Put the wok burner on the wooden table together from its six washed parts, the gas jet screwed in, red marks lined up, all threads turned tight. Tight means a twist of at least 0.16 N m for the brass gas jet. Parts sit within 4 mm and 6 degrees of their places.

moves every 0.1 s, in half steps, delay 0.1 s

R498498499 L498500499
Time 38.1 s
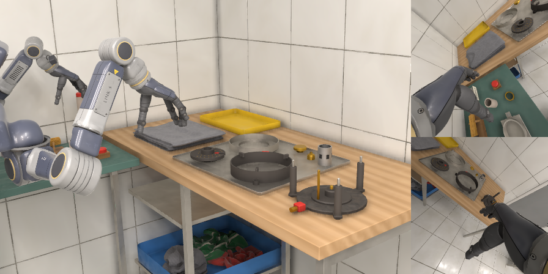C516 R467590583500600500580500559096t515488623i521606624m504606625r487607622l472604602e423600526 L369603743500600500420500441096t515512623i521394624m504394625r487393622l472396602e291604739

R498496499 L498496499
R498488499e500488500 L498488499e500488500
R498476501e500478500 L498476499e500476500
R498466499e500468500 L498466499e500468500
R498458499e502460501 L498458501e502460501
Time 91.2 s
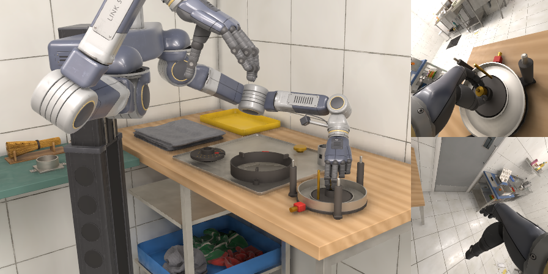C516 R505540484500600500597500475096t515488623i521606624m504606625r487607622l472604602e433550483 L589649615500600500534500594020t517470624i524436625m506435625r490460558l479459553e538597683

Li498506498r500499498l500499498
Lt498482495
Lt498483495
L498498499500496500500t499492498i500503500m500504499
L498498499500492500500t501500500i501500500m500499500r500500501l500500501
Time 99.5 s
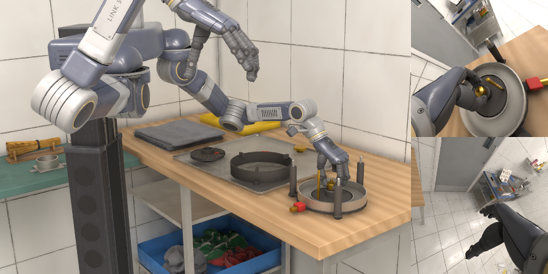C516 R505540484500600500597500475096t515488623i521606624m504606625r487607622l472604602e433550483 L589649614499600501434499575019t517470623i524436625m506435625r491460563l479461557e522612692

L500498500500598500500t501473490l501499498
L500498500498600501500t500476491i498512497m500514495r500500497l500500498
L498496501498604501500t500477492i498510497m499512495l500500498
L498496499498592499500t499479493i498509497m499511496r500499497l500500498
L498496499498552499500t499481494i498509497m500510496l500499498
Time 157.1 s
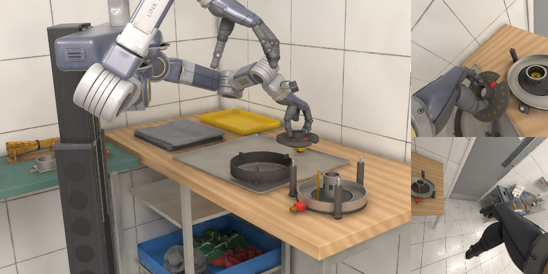C516 R518540515500600500600500495096t515488623i521606624m504606625r487607622l472604602e448550500 L570617647500600500412500453041t515481624i524425626m507425625r490457556l478458551e520588705

L510494478499536498500e498492513
L510494478500536500500e498494513
L513492480500536500500e498496509
L513492480498534499500e496498509
L511494480498534499500t505459485e496498509
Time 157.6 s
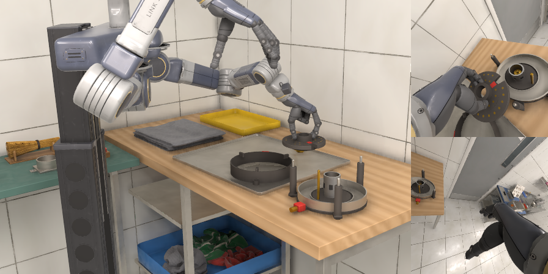C516 R518540515500600500600500495096t515488623i521606624m504606625r487607622l472604602e448550500 L574618641500600501401500486041t514482624i524425626m507425625r490457556l478458551e519587708

L510494478500536500500e498498507
L510494478500536500500e499496504
L510492478499536498500e501496502
L510494478499536498500e501498502
L513492480498536501500e502496499
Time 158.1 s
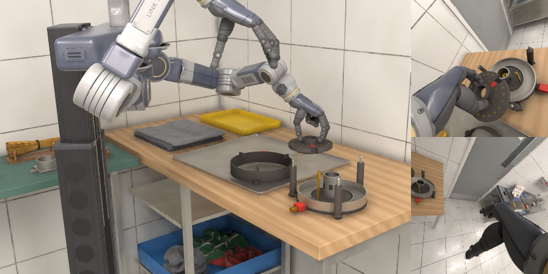C516 R518541515500600500600500495096t515488623i521606624m504606625r487607622l472604602e448550500 L578618635500600501402500520041t515482625i525425626m507425625r490457556l478458551e519586710

L513492480498536501500e503496495
L510494478499536498500e504496493
L508494477499536498500e505496490
L510494478499536498500e507496488
L511492480500536500500e508496485
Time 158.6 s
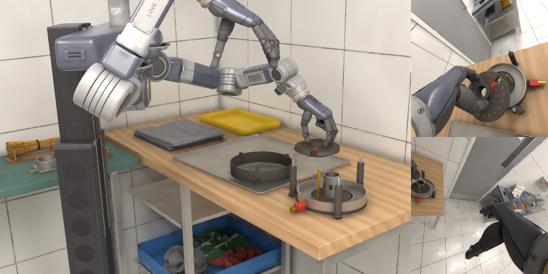C516 R518540515500600500600500495096t515488623i521606624m504606625r487607622l472604602e448550500 L582619628500600500415500552041t515482625i525425626m507425625r490457556l478458551e519586708

L511494480500536500500e509496481
L510492478498536499500t506459485e510494478
L510492478498536499500e511494474
L510494478500536500500e512494470
L510494478500534500500e513492465
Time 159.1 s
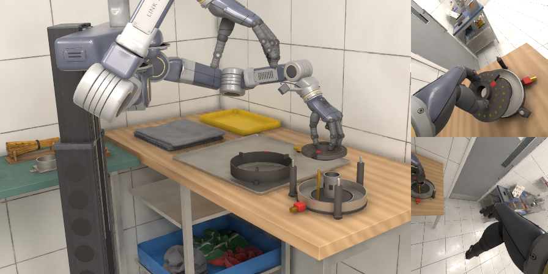C516 R518540515500600500600500495096t515488623i521606624m504606625r487607622l472604602e448550500 L586620622500600500438500578041t517482625i524425626m507426625r490457556l478458551e522585703

L511492480499534498500e512490463
L508492483499530498500e512490463
L504492486500526500500e511488466
L504492491500520500500e508490471
L503490495499512498500e507492479
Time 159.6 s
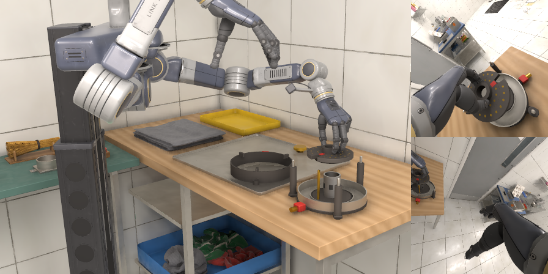C516 R518541515500600500600500495096t515488623i521606624m504606625r487607622l472604602e448550500 L589620616500600500462500592041t518482625i524425626m507426625r490457556l478458551e525583694

L498492499500506500500e501496489
Le502494493
Lt502459485m499519493
hold
hold
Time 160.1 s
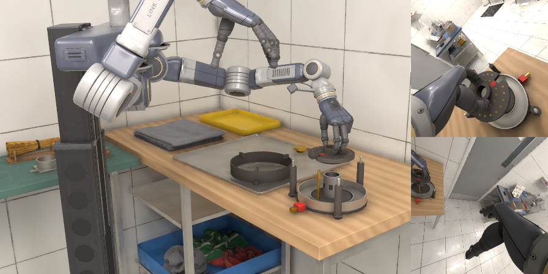C516 R518540515500600500600500495096t515488623i521606624m504606625r487607622l472604602e448550500 L589620616500600500466500594041t517482625i524425626m507426625r490457556l478458551e525583691

hold
L500506500500504500500
L503522495500506500500
L501528496
L498522501499502498500
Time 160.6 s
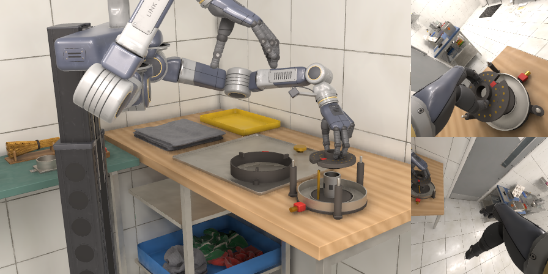C516 R518540515500600500600500495096t515488623i521606624m504606625r487607622l472604602e448550500 L590625615500600500468500595041t517482625i524425626m506426625r490457556l478458551e526584690

L497518503
L497514503
L496514501
L494514502
L496512501
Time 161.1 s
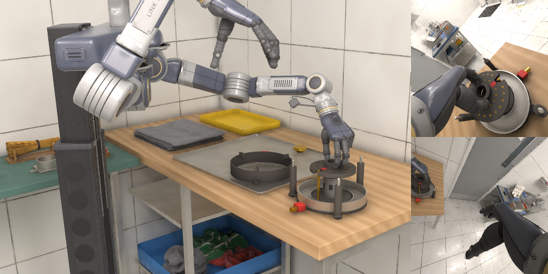C516 R518540515500600500600500495096t515488623i521606624m504606625r487607622l472604602e448550500 L590632615500600500469500595041t517482625i524425626m506426625r490457556l478458551e524587689

L497508503
L497502503
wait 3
L497498503t501478495i498511498m500510497
Lt500499500i500500501m500501500
Lt500501500i500498500m500498500
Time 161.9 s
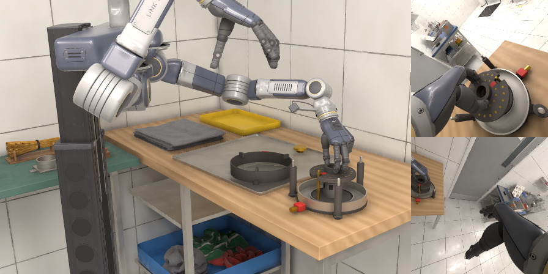C516 R518540515500600500600500495096t515488623i521606624m504606625r487607622l472604602e448550500 L590635615500600500469500595041t517482625i524425626m506426625r490457556l478458551e524589688

Lt500502500i500498500m500497500
Lt500503499i500497499m500497499
Lt500508499i500493499m500493499r500501502l500501501
Lt499509500i500491500m500492500r500500504l501503503
Lt499505500i499495500m500495500r500501504l500501504
